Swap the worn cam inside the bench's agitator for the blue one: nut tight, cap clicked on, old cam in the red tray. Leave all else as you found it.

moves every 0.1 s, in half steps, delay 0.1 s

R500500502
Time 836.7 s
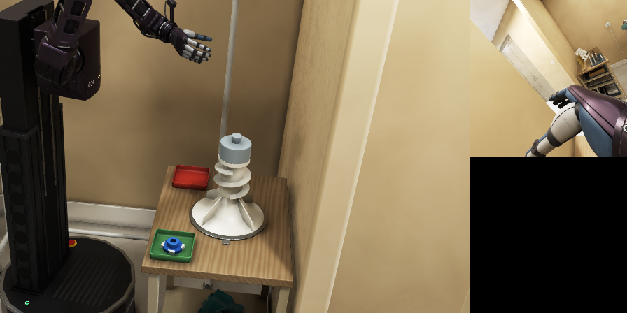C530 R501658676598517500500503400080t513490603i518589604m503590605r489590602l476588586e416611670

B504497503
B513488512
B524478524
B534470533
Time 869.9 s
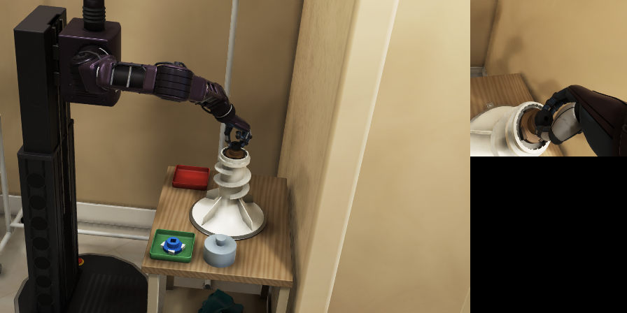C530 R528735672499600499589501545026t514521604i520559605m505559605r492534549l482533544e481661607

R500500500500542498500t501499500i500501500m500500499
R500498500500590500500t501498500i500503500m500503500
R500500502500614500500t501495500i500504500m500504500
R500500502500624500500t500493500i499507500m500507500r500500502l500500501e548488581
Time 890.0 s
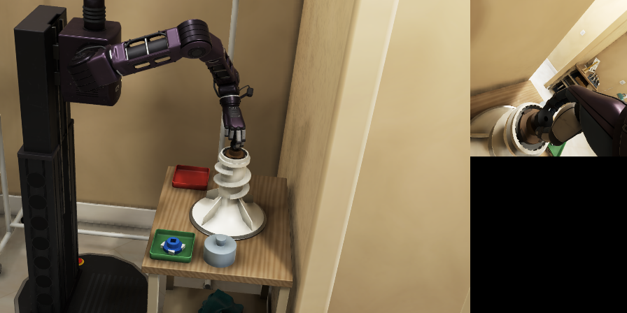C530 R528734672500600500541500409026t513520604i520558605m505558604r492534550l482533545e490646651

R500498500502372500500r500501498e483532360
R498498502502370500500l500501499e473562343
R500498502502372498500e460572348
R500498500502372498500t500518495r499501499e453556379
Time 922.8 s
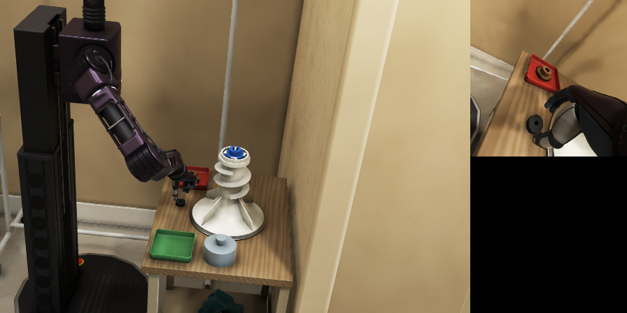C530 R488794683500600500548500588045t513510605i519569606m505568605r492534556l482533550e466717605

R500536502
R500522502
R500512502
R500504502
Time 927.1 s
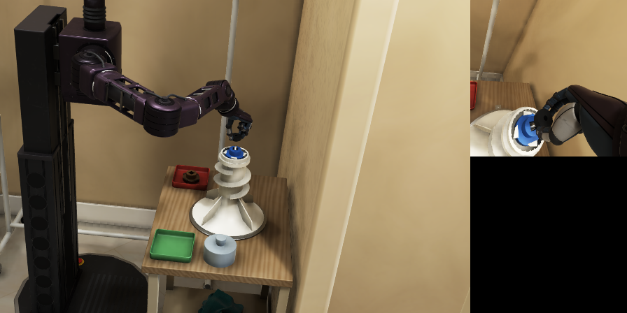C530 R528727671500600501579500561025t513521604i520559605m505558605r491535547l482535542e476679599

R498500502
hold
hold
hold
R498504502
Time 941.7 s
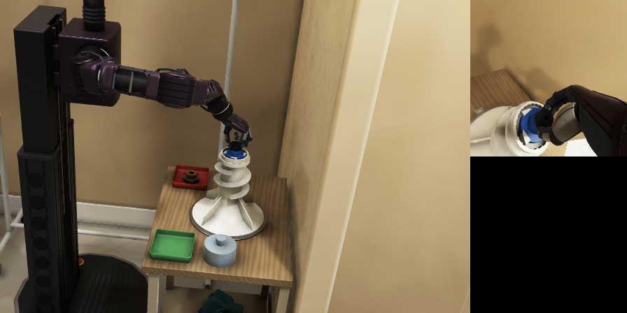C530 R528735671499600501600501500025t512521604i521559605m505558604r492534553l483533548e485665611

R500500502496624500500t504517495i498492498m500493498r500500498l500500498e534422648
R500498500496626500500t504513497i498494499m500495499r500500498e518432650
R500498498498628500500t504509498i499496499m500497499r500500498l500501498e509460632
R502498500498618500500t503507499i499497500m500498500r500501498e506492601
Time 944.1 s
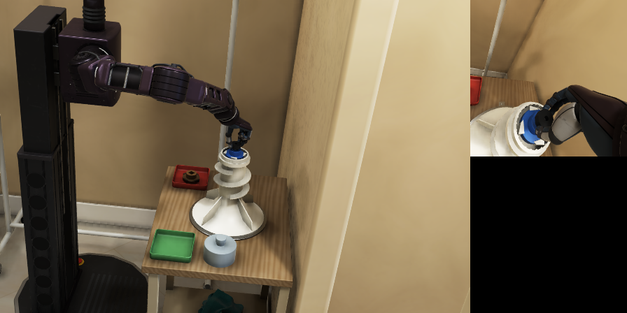C530 R528735671500600501576500565026t514520604i520559605m505559605r492534553l483533548e479660605

R500500502498562502500t499515496i499493498m500494498r500500498l500500498
R500500500500594500500t500510498i499496499m500496499r500500498
R500500500500612498500t500507499i499497500m500497499r500500498l500500498
R500500502500622500500t500506499i499497500m500497499r499500498l500501499e547490579
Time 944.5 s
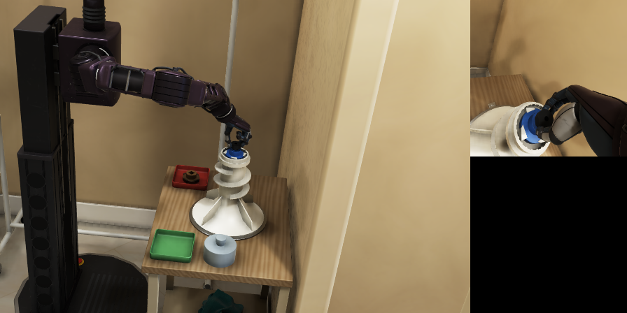C530 R528735672499600500595501532026t513520604i520559605m506559605r492534550l483533545e481664607

R500502502498624502500t500505499i499498499m500498499r499501499e549448613
R500502500498626500500t501504499i499499499l500501500e541422643
R498500500496626500500t501503500m499499500r500501501l500500501e526424651
R498498498496626500500t502506499i500498500m499498500r500500502e512446642
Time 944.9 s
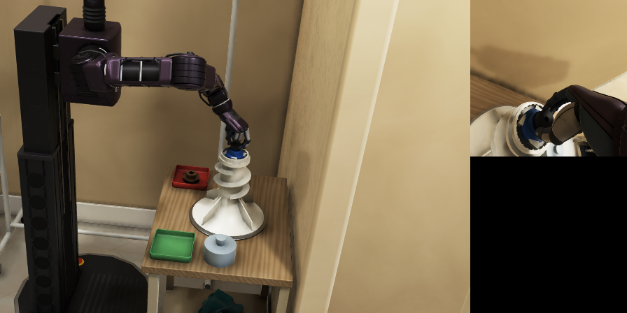C530 R528735672499600501586502448028t512519604i520559605m506559605r491535549l482534544e490656628

R500498500498624500500t502511498i500496500m500496499r500500501e507482613
R500498500500610500500t502516496i499494499m500495498r500501499l500501499e504500585
R498500500500588500500t502514497i499495499m500496499r500500498e501504568
R498500500500526500500t501505499i500498499m500498499r500500499l500500499
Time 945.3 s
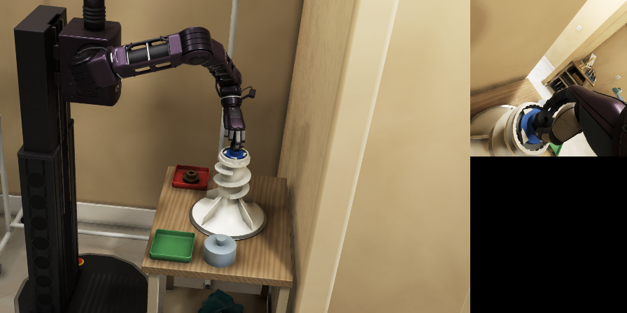C530 R528735672500600500516500401027t512519605i520558605m505558605r492535550l482534545e492650652

R498498500500462500500t501498500i500501500m500501500r500499501l500499501
R498498498502412500500t501496500i500503500m500503500e490470461
R498500500502386500500t500495500i500506500m500505500r500500501e491482425
R496500500502376500500t499494500i500507500m500507500r500500502l500500501e492502391
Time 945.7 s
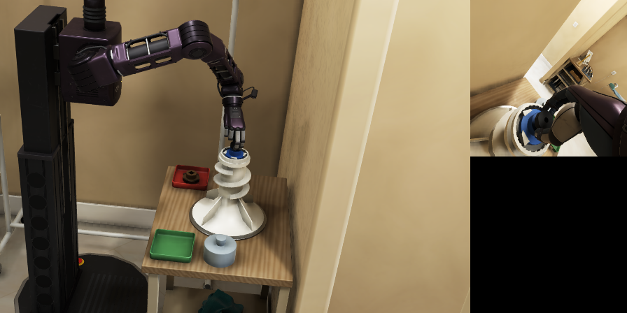C530 R529735671500600500529500404031t513516605i520559605m505560605r492534550l481533545e491647653

R496500502502374500500t499496500r500499502l500500502e488516374
R496500504502374500500t500498500r500499503l500500503e482544358
R497500506502374500500t500506500i500497500m500497500r500500504l501499504e471572346
R498498502502376498500t500507500i500495500m500496500e457572359
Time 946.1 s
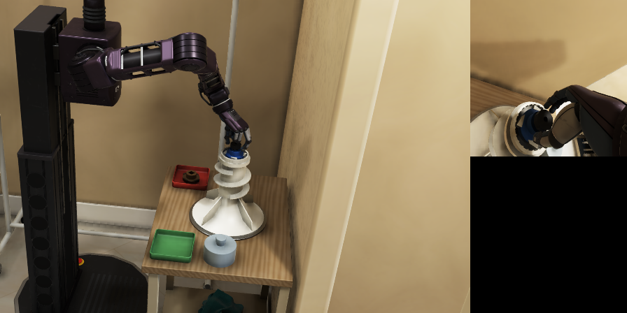C530 R528735672499600500593501462042t512511605i520566605m505566605r492533552l481533547e489650629

R500498498502378498500m500496500e454540397
R498498500502390498500t500505500i500495500m500496500e462520434
R500498502502410498500t500501499i499500500m500499500e476516459
R500500504502470498500t501507498i499497499m500497499r500500499l500501499
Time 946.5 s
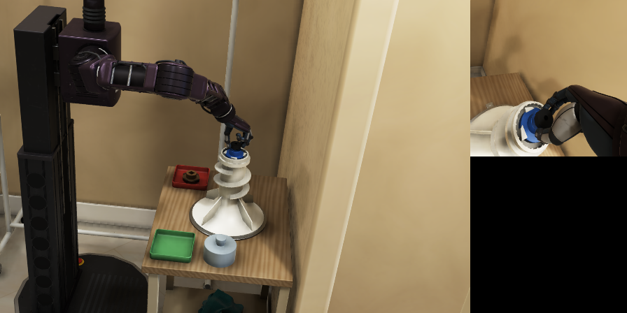C530 R528735671499600499590502544031t512518605i520561605m505562605r492534555l482532550e481659608

R500500502500538498500t501514496i499493498m500494498r500500497l501500498
R498500502500588500500t501515497l501500498
R500498504500612500500t502515497i499492499m500494499l501500498e534518543
R500498504500622500500t503516495i499491498m500493498r500500498l500500498e547490579
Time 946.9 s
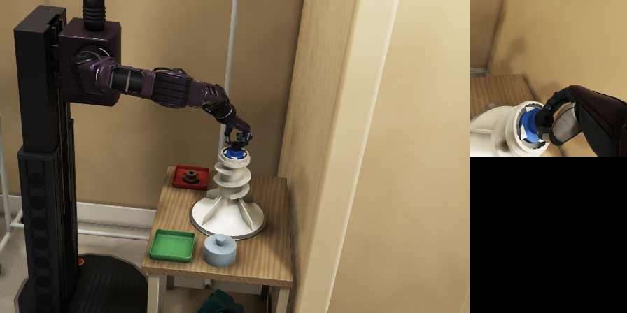C530 R528735671499600500595501532026t512521604i520560605m505560604r492534553l483533548e481664607

R500500504498624500500t504519494i499490498m500492498r500500498l500500498e549450615
R500500502496626500500t504518495i499491498m500493498r500500498l500500498e541424641
R500498502496626500500t504517495m500494498r500500498l500500498e525424653
R502498500496628500500t505516495i499492498r500500498e512444646
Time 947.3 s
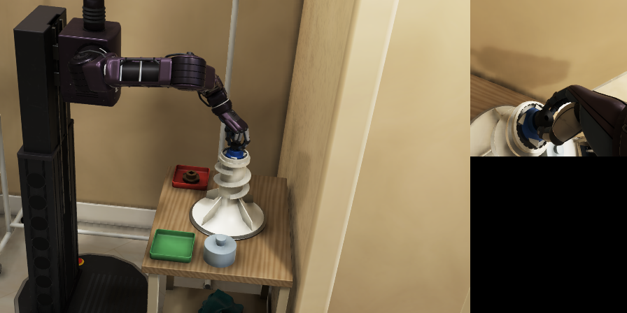C530 R528735672499600501586502449025t511521604i520559605m505559604r492534551l482533546e490657627

R502498498498626500500t504514497i499493499m500495499r500500498l500501498e506472625
R502498498498610500500t504513497i499494499m500496499r500501498e504496589
R502498498498590500500t504511497i499495499m500497499e502506566
R500498498500530500500t502505499i500498499m500499499r500500501l500500501
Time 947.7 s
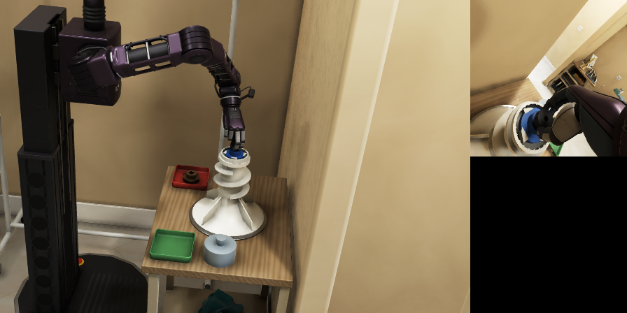C530 R528735672500600500518500402026t511520604i520559605m505559605r492534548l482534544e492650652

R500498498500464500500t500500499i500501500m500501500
R500498498500412500500t500498500i500503500m500503500e489470465
R500498498500386500500t500496500i500505500m500505500l500499500e491480429
R498498500502376500500t500494500i500507500m500506500r500500502l500500501e492500393
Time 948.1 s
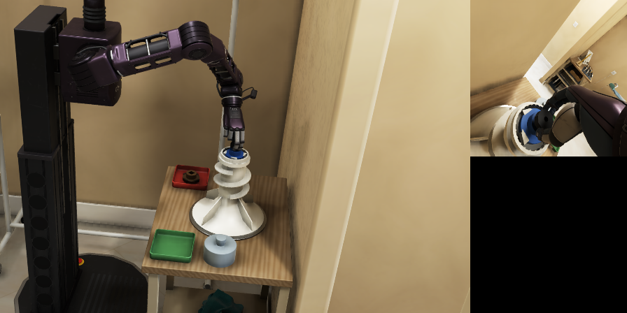C530 R528735671500600500529500404030t512518604i520560605m505560604r492534549l482534545e491647653

R498498502502374500500t500494500i500504500l500500503e488516376
R498500502502374500500m500503501r500501504e480542355
R498500504502372500500t501504501i500497501m500497501r500500505l501499504e469570344
R498498500502374498500t501506501i500495501e457568361
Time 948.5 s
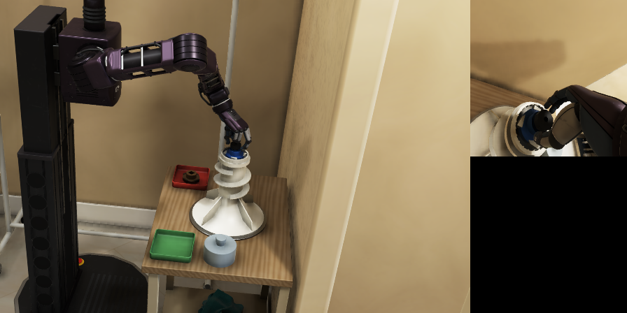C530 R528735672499600500592501462042t512512604i520566605m505566605r492534552l482533547e489650629

R498498498500378498500i500495500m500495500e454540397
R498498500500390498500t500505500i500495500m500495500e464520436
R500498502500410498500t500505499i500497499m500497499e474516457
R500500504502470498500t501512497i499493498m500495498r500500498l500501499
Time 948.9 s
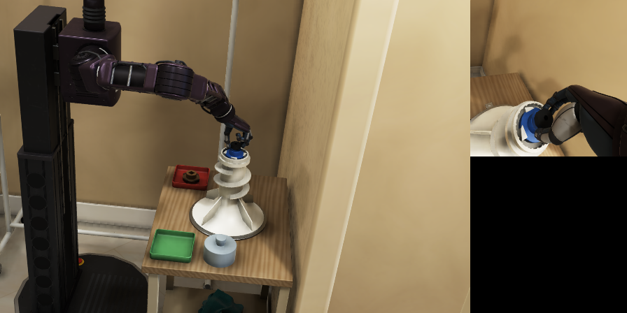C530 R528735671499600499590501543031t513518605i520562606m505561605r492534556l482532550e481659608

R500500502502536500500t501518495i499491498m500492497l500500498
R500498502500588500500r500500497
R500498502500614500500t501518495i499490498m500491498l501500498e536518548
R502498502500622500500r500500498l501500498e547492579
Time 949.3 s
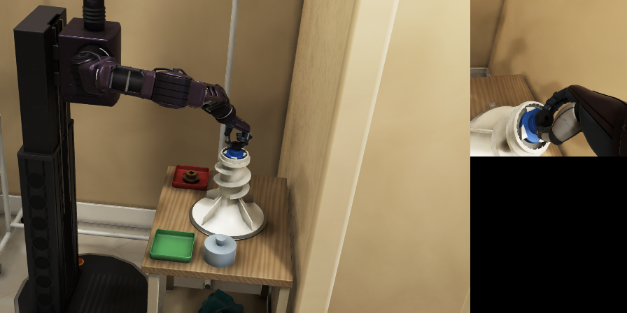C530 R528735671499600500595501532026t513521604i520559605m505559605r492534553l482533548e481664607

R500500502498624500500t502519495i498490498r499500498e549450615
R500500502498626500500t502516496i498493499m499493498r499500498l500500498e541424641
R500500500496628500500t502512497i499495499m499495498r500500498l500500498e525422653
R498498498496626500500t502509498i499496499m500496499r500500498e512446642
